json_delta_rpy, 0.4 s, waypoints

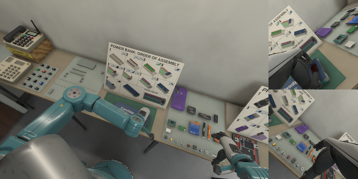R 400 -430 1006, 0 0 -100, 100 0 0, 96, tips 15 -12 123, 21 106 124, 4 106 125. L 464 -101 885, 4 -7 -100, -100 5 -4, 17, tips 17 -24 107, 17 -68 108, 6 -45 64. Base. Camera 202 -95 1620, 50 13 -86, 33 -94 5

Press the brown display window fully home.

{"right": {"position": {"x": 0.0, "y": 0.0, "z": 0.1}, "thumb": {"thumb_x": 0.0, "thumb_y": 0.1, "thumb_z": 0.0}}, "left": {"position": {"x": -0.2, "y": -0.1, "z": 0.1}, "grip": 0.23, "thumb": {"thumb_x": -0.9, "thumb_y": 2.9, "thumb_z": -0.1}, "index": {"index_x": -0.8, "index_y": -4.8, "index_z": -0.1}, "middle": {"middle_x": 0.0, "middle_y": 1.1, "middle_z": 8.6}}, "base": {"forward": 0.0, "left": -0.1, "turn_left": 0.0}}
